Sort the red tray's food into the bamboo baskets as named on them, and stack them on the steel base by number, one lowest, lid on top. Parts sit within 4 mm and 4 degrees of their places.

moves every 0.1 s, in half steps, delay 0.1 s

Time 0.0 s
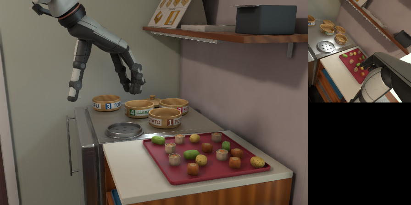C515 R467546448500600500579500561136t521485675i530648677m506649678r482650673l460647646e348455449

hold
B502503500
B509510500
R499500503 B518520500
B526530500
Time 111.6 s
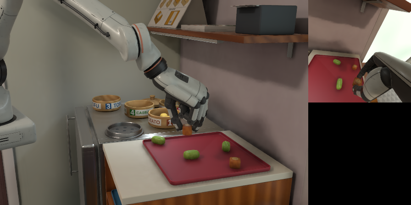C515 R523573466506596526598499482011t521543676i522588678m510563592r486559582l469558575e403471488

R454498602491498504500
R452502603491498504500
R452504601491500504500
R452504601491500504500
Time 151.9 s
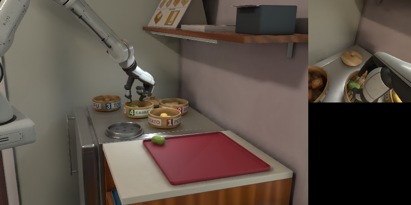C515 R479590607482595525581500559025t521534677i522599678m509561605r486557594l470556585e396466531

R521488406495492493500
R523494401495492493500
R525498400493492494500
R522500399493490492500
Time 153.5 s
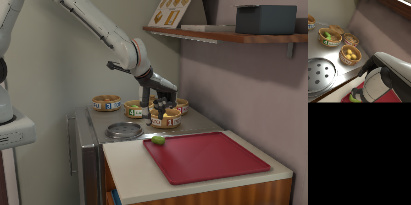C515 R502588521502600507563493577025t521534677i522600678m509561605r486557594l470556585e401467502

R508520465
R503518481
hold
hold
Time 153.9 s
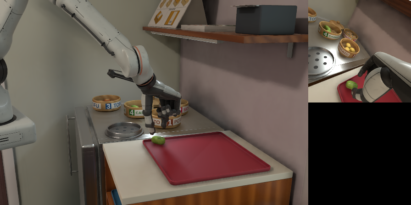C515 R504592512504600506561492579025t521534677i522600678m509561605r486557594l470556585e405470498

hold
R496500501
R497502503500498500500
R497504508502494499500
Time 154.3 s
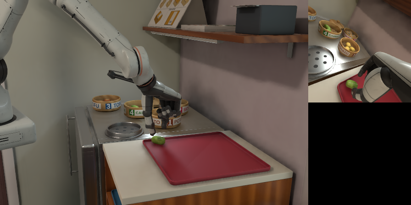C515 R504593512504600506562493578025t521534677i522600678m509561605r486557594l470556585e405470498

R497512510505490496500
R498522505505488496500
R498528501505488496500
R499530498505488496500
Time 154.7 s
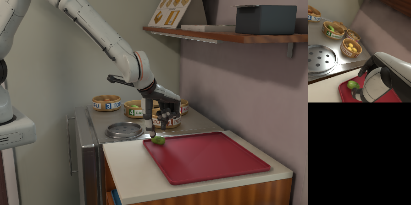C515 R504596513506599508556490582025t521534677i522600678m509561605r486557594l470556585e408472497

R499526498506490498500t500505500i500496500
R497516499i500495500
R497508499500498500500t500505500
R498500501t500504500i500495500
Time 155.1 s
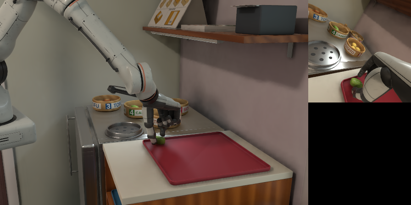C515 R504601513506599512550486586020t521537677i522597678m509561605r486557594l470556585e413476495

Rt500504500i500495500
Rt500504500i500495500
Rt500504500i500495500
Rt500504500i500495500
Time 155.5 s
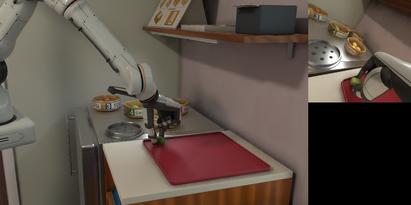C515 R504602513506599512550487586013t522542677i522591678m509561605r486557594l470556585e413476495

Rt500504500i500494500
Rt500502499i500497499
Rt500505498i500494498m500500496r500501496l500500497
Rr500500496l501500496
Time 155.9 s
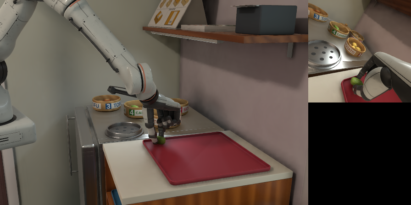C515 R504602513507599512550487586010t522544677i522588678m509562605r486557593l470556584e413476495

Rt500508498i501494498m500500495r500500496
R496498501m500500495r500500496l501501496
Rr500500496
Rm500500496r500501496l500501497
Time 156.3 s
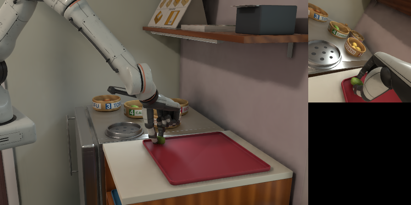C515 R504602513506599512550487586008t521545676i522587678m509562599r486557588l470556579e413476495

Rt501506499m500500496r500501496l500501497
hold
Rm500500496r499501497l500501497
R498484501
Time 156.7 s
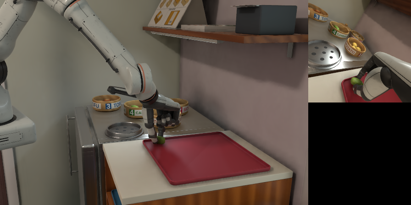C515 R504602513507599512550487586008t521545676i522587678m509562595r486558583l470558576e413476495

R498466501m500501497r499502498
R499450503
R496444506
R494442524500496500500
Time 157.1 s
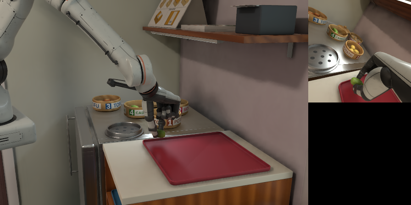C515 R504594514507599512550486586008t522546676i522587678m509563591r486559581l469558574e410473496

R491444549498492501500
R489456575496486501500
R485474594496484501500
R483490605496482501500
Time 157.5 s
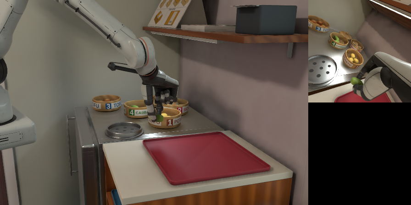C515 R502584526506599510543488590008t522546676i522587678m509563591r486560581l469558574e404469501

R482496608496480501500
R482498608496480501500
R483498605496482501500
R483498605498482501500
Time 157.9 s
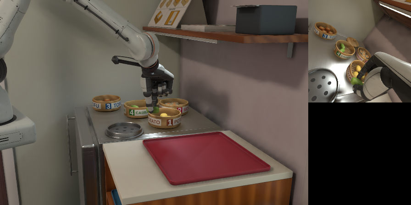C515 R498583549503600507530493595008t522546676i522587678m509563591r486560581l469558574e404468510

R483498604498482501500
R483498605498480501500
R483498605498480501500
R483498604498482501500
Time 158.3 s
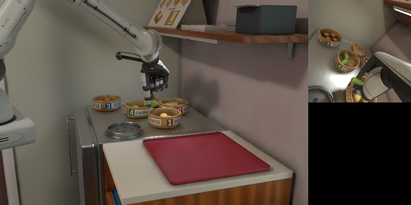C515 R495583572501600503516496599008t522546676i522587678m509563591r486560581l469558574e406470518

R483498604497482499500
R483502599497484499500
R485506592498486501500
R487514572500490500500
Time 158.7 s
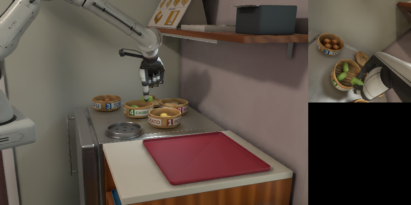C515 R492584594500600500503500600008t522546676i522587678m509563591r486560581l469558574e409474528

R492522550
R494536524
R498548505
R500546496
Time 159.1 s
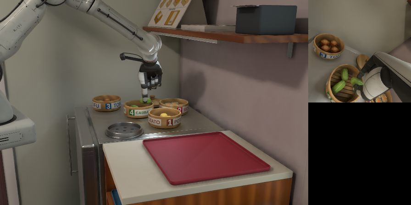C515 R490591604500600499499501600008t522546676i522587678m509563591r486560581l469558574e412478535

R502538493t501505499i500495499
R500526496t500502500i500498500
R500518496500500500500t500499500i500501500
R499508498
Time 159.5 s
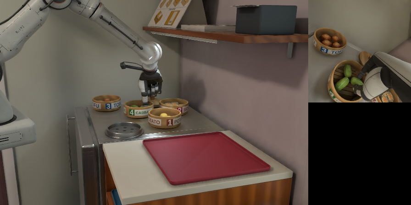C515 R490599604500600500499500600009t522545677i522588678m509563591r486560581l469558574e415481536

R499500498t500498500i500502500
Rt500498500i500502500
Rt500495500i500504500m500500501r500500501l500500501
Rt500495500i499505500m500497505r500499502l500499502
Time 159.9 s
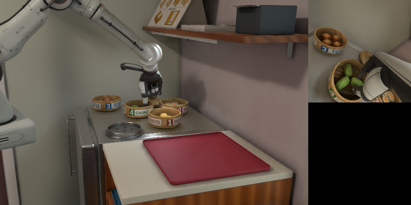C515 R491599604500600500499500600012t521543677i522590678m509563591r486560581l469558574e415482536

Rt500496500m500497506r501496505l501496505
Ri499503500m500499510r500498508l501496505
R499498498t500499500l501497504
Rt500499500m499502505r500501505l501500502
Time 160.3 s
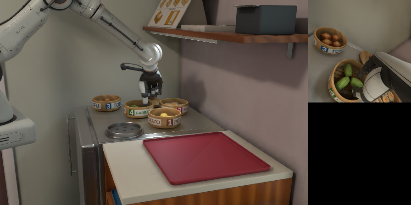C515 R491599604500600500499500600018t521538677i521596678m509560600r486556588l469554579e415482536

Rm499500503r500500503l501500502
Rm500501503r500500503l501500502
Rl501500502
R499492498m500501502r500500502l500501502
R499474498
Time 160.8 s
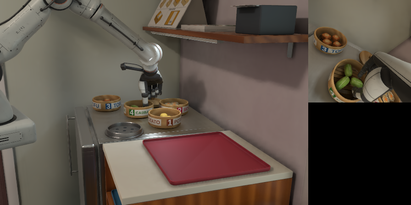C515 R491599604500600500499500600020t521538677i521596678m509562605r486557593l470554582e416482536

R499458496t500495500i500504500l500501501
R499448492502504499500t500490500i500509500l500501501
R502450482506508500500t500489500i500510500
R507458463512518497500
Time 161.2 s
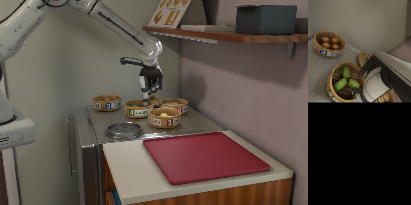C515 R491592603500600500500500600027t521533677i522600678m509562606r486557594l470555584e413478534

R508470454516524496500
R507480457514520497500
R503488471508512499500
R501496487
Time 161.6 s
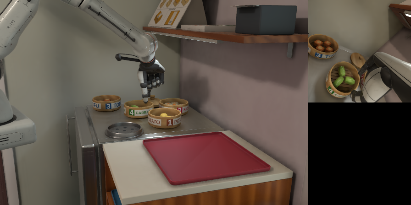C515 R493585595504599510514489598037t521526677i521607678m509562606r486557594l469555585e407472527

hold
hold
hold
Ri500501500
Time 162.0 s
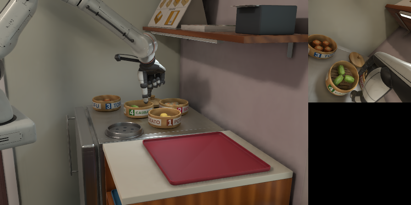C515 R493584594503599511516488598037t521526677i521607678m509562606r486557594l469555585e407472526

Rt500493502i501510502m499500511
Rt500479502i503519502m498509537
Rt501471501i507533500m498543564
Rt501470498i507530497m497574557
Rt500478496i509520496m502568531
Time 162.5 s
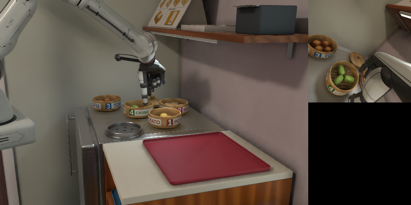C515 R493584594503599511516488598072t521506679i525628681m507572647r486557594l469555585e407471526

Rm503541506
Rm503521500
hold
hold
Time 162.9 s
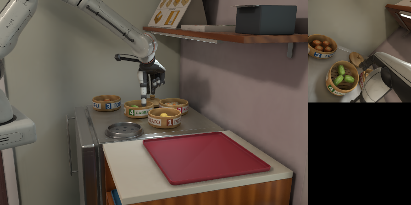C515 R493584594503599511516488598136t521485675i533642679m509643678r486557594l469555585e407472526

hold
hold
hold
R503498490t500510502i501501499m500496500
R506498483502498499500t500515502i501496499m500491500
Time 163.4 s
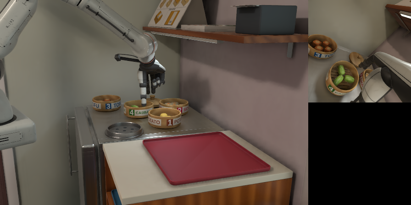C515 R493584594503599511516488598136t521485675i533642679m509649678r486557594l469555585e407471526

R509498479t500517501i500494499m500488500
R508498477502498499500t500512500i500495498m500488500
R511498468504496500500t500511500i500493499m500488500
R516498459506494500500t500512500i500489500m500488500
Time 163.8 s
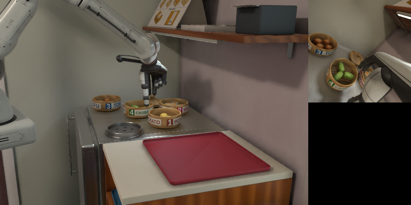C515 R495584589504599513515487598109t521504677i533635678m509635678r486557594l469555585e408472524

R519500456509494501500t500513500i500488500m500488500
R517500457509494501500t500511500i500488500m500488500
R520500453509494501500t500509500i500489500m500488500
R520498451509492501500t500509500i500488500m500488500
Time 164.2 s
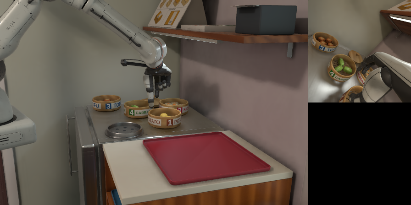C515 R500584580503598519510480598080t521519677i534620678m509619678r486557594l469555585e412474520

R519502450507492502500t500508500i500488500m500488500
R520500451506492500500t500508500i500488500m500488500
R520500453508494499500t500509500i500488500m500488500
R520502453509494501500t500509500i500488500m500488500
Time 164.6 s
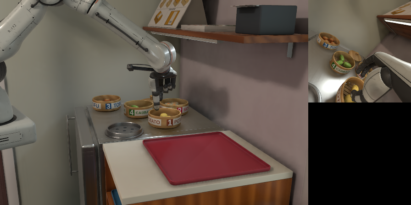C515 R504584569502597526504474597054t521529677i534604678m509604678r486557594l469555585e418479515

R518502454507492502500t500510500i500487500m500488500
R517502457507492502500t500510500i500494500m500490500
R515502462506494500500t500509500i500494500m500495500
R515504466506496500500t500504500m500497500
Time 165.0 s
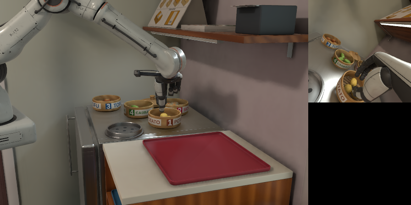C515 R509585560500595532499468595029t521541677i534591678m509590678r486557594l469556585e423485510

R512504470504496500500t500501499i500497499
R511506472504496500500t501508498i499495499m500495499r500501497l501500498
R507506480t500501500i500499500m501500500r499500500l501500500
R503508486m500501500
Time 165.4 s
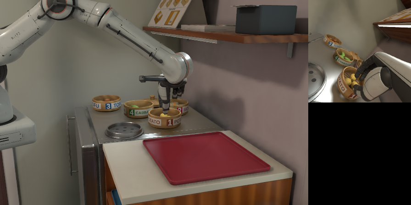C515 R512586553499593536496464593018t522547676i533586678m509586677r486557593l470556584e428490506

R503504490500500500500r500500501l500500501
R501506491i500501500
R500504496
hold
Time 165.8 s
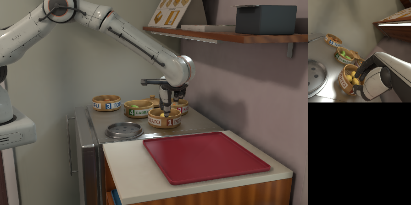C515 R513588551499593536496464593022t521545677i533588678m509588678r486557594l470555584e429492505

hold
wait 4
R496498501
hold
hold
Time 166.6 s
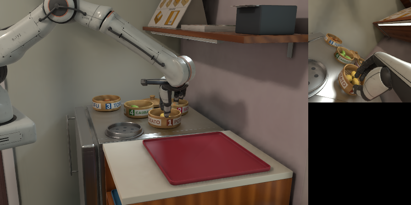C515 R513588551499593536496464593022t521545677i533588678m509588678r486557594l470555584e429492505

hold
R496516501
R495532504
R495538504
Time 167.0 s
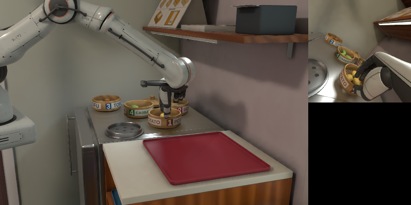C515 R512591552499594535496465593022t521545677i533588678m509588678r486557594l470555584e430493505

R496530501t500503500i500498500m500498500
R497518499t500505500i500495500m500495500
R497508499t500505500
R497502499t500505500i500495500m500495500
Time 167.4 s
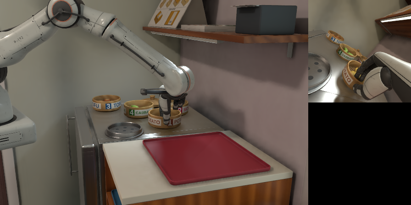C515 R512596552499593536496464593015t522548677i533585678m509585678r486557594l470555584e432496505

Rt500499500i500495500m500495500
Ri500495500m500495500
Rt500498500i500495500m500495500
Ri500495500m500495500
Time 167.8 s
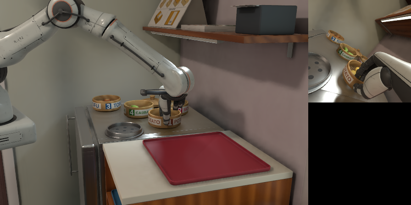C515 R512597552499593536496464593009t521548677i533579678m509579678r486557594l470555584e432496505

Ri500495500m500495500
Rt501509497i499496498m500497498r500500499l500500499
Rt501519494i498493496m499494496r500500496l501500496
Rt502526491i497491495m499491494l501501496
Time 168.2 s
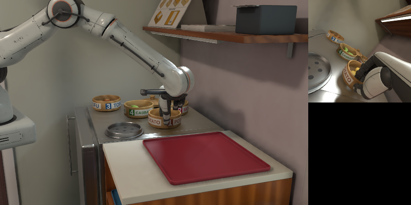C515 R512597552499593536496464593005t522549676i533575678m509576678r486557593l470556584e432496505

Ri498490496r500500496l501501496
Ri498489496m499489495r500500496l501501496
R498494501r500500496
R498490501r500501496l500501497
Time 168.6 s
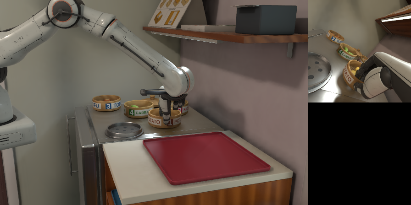C515 R512597552499594535496465593003t521552676i534576678m508576677r486557587l470557578e432496505

R497480499r500501496l500501497
R496470500
R496462500m500489494r499501496l500501497
R492460497
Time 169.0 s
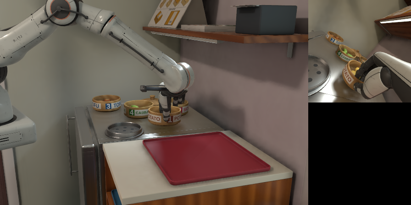C515 R512593552499594535496465593003t521552676i534576678m508576678r486558583l470558575e431494505

R477470490
R460480479502504499500r500502498l500501499
R436486467502512499500
R419488459501518502500
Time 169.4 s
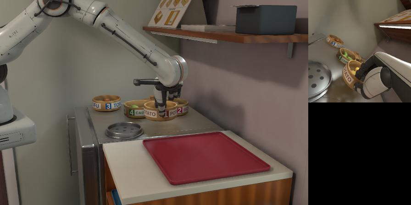C515 R506588549501593536498464593003t521552676i534575678m510576677r486559580l469559573e426487504

R417490459501518502500
R426494465501516502500
R444496473501512502500
R462496480499506503500
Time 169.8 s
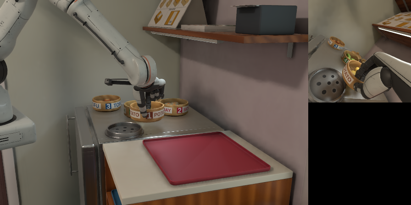C515 R490586540506593536511464593003t521552676i534575678m510576677r486560580l469560572e411474501

R482496492499502503500
hold
hold
hold
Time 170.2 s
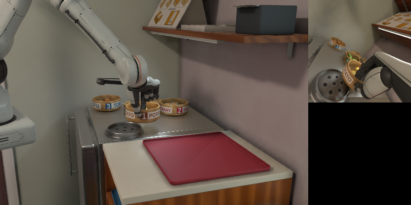C515 R487586539505593535513464592003t521552676i534575678m510576677r486560580l469560572e407471500

hold
R487496494498502501500
R471496488496506500500
R453494478494512500500
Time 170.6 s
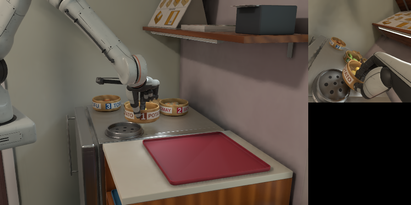C515 R485586538505594534515466593003t521552676i534575678m510576677r486560580l469560572e407470500

R438492473494516500500
R430492470494516500500
R434496470494514500500
R450498477493508503500
